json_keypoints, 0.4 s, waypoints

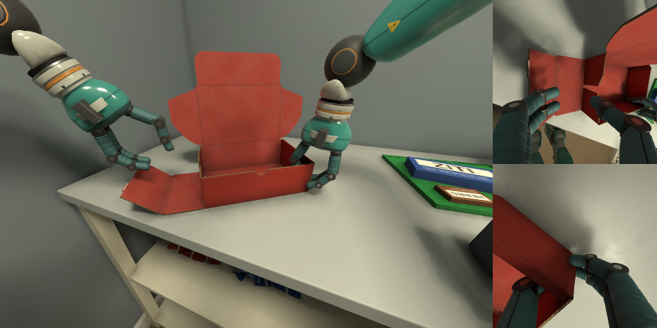R 521 -148 853, 6 7 -100, -55 -83 -9, 4, tips 0 -19 147, 12 0 138, -12 4 145. L 511 192 926, 28 -44 -85, 23 -83 50, 44, tips 0 31 145, 12 -30 147, -12 -30 147. Base. Head 0 28. Camera 199 1 1066, 88 0 -47, 0 -100 0
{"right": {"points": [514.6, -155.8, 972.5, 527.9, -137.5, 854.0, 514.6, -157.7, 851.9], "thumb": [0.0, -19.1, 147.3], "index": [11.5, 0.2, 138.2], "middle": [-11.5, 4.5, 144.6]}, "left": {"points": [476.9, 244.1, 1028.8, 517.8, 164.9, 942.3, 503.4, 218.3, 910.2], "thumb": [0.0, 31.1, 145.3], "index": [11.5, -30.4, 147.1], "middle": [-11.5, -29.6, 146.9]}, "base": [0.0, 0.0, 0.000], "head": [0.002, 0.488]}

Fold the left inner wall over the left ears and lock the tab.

{"right": {"points": [515.4, -155.9, 967.0, 525.7, -139.8, 848.1, 514.9, -156.5, 846.6], "thumb": [0.0, -10.9, 145.2], "index": [11.5, -8.7, 133.4], "middle": [-11.5, 4.1, 144.5]}, "left": {"points": [462.8, 319.5, 1015.1, 503.7, 240.6, 928.1, 489.0, 294.9, 896.1], "thumb": [0.0, 30.9, 145.3], "index": [11.5, -30.7, 147.1], "middle": [-11.5, -30.0, 147.0]}, "base": [0.1, 0.0, 0.000]}
